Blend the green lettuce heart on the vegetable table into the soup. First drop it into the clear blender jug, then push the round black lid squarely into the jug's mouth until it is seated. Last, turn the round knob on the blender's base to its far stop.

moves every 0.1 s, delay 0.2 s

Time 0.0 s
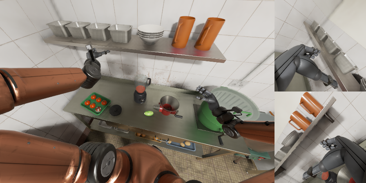C549 R588603336417486554553509584081t513490603i518589604m503590605r489590602e597546253 L451562374545501589589486456081t513510603i518411604m503411605r489410602e435528255

hold
R500501500 L500501500
R500505500e500505500 L500505500e500505500
R500511500e500511500 L500510500e500512499
R500516500e499517499 L500516500e500518499
R499520500e500520500 L500520500e500521500
R499524500e501523501 L500524499e500521501
R500526500e503525503 L500526499e500521503
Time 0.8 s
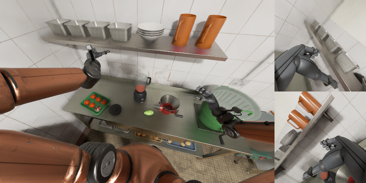C549 R588603336417486554553509584081t513490603i518589604m503590605r489590602e597547253 L451562374545501589589486456081t513510603i518411604m503411605r489410602e435527255

R501524500e502523502 L500524500e500520502
R500521499e500521500 L500521500e500520501
R500518499e499519499 L500519500e500520499
R500518499e499519499 L499519499e500521499
R500520500e500521500 L499520499e500521500
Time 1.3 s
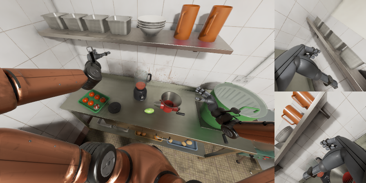C549 R588605336417486554553509584081t513490603i518589604m503590605r489590602e598548254 L451564374545501589589486456081t513510603i518411604m503411605r489410602e435527256

R499520500e500520500 L500520500e500521500
R500520500e500521500 L501520500e500521500
R500521500e500521500 L500521500e500521500
R500521500e500521501 L500521500e500521501
R500519500e499520500 L500520500e500521500
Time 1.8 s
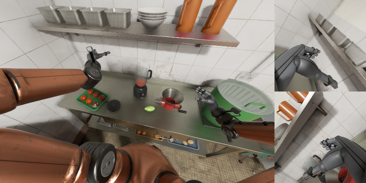C549 R588605336417486554553509584081t513490603i518589604m503590605r489590602e598547254 L451564374545501589589486456081t513510603i518411604m503411605r489410602e435527256

R500520500e500521500 L500520500e500521500
R500520500e500521499 L499520500e500521499
R500520499e500521499 L500520500e500521499
R500521499e500521500 L500520499e500521500
R500520500e500520500 L500520499e500520500
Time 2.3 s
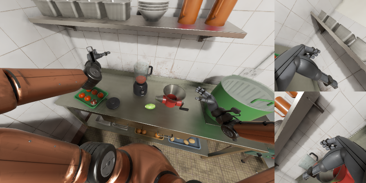C549 R588605336417486554553509584081t513490603i518589604m503590605r489590602e598547254 L451564374545501589589486456081t513510603i518411604m503411605r489410602e435527256

R499519500e500520500 L500520500e500520500
R500517500e499519498 L500518500e500521499
R500513500e497516497 L500513500e500520496
R500507500e498509498 L500506499e500512497
hold
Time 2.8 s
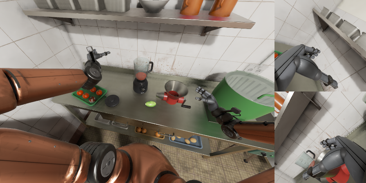C549 R588604336417486554553509584081t513490603i518589604m503590605r489590602e598547254 L451563374545501589589486456081t513510603i518411604m503411605r489410602e435527256

L499500500
hold
hold
hold
L507511500499504503500t500499500i500501500r500504500
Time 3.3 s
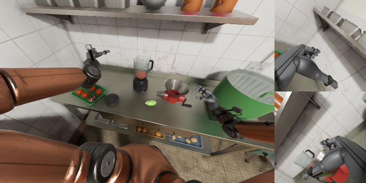C549 R588603336417486554553509584081t513490603i518589604m503590605r489590602e597546253 L451562374545501589589486456081t513510603i518411604m503411605r489410602e435528255

L514523500497508507500t500488503i500506502m500504501
L517530501495511509500t500497501i500503501m500504500
L519532502495513510500
L520533501495514511500
L521534501494514512500
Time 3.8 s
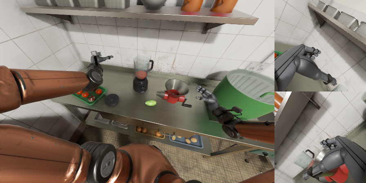C549 R588603336417486554553509584081t513490603i518589604m503590605r489590602e597546253 L455568374551507586586491449079t513505605i518414605m503412606r490414602e435527259

L521534502494514512500
L522536502495514511500
L524539502495513510500
L527541502495512510500
L528543502496511509500
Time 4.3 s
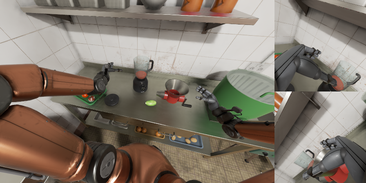C549 R588603336417486554553509584081t513490603i518589604m503590605r489590602e597546253 L468589374569529566569502427079t512507604i518416606m503415605r489414602e436528271

L529544502496510508500
L530545502496510508500
L531545502496509508500
L531545502497509507500
L531545503497509507500
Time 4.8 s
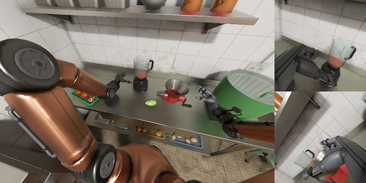C549 R588603336417486554553509584081t513490603i518589604m503590605r489590602e597546253 L484614375575546548552505415079t512507604i518416606m503415605r489414602e443533293

L531545503496509507500
L530545502496509508500
L530545502496509508500
R500500499 L531545502496509508500
L532545503496510508500
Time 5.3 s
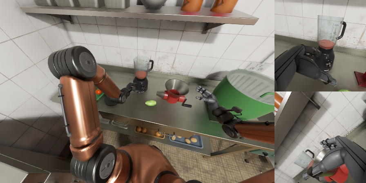C549 R588603336417486554553509584081t513490603i518589604m503590605r489590602e597546253 L499636375575557533537505407079t512507604i518416606m503415605r489414602e454545315

L532544503497510508500
L530543502497510508500
L528541502496509508500
L525535502497508507500
L519527501498506505500
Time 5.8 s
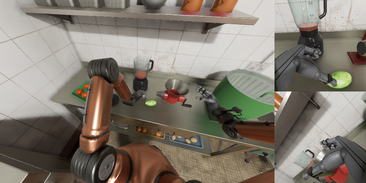C549 R588603336417486554553509584081t513490603i518589604m503590605r489590602e597546253 L517664376569571514517503401079t512507604i518416606m503415605r489414602e469561329

L510515500
L503504500499501501500
hold
hold
hold
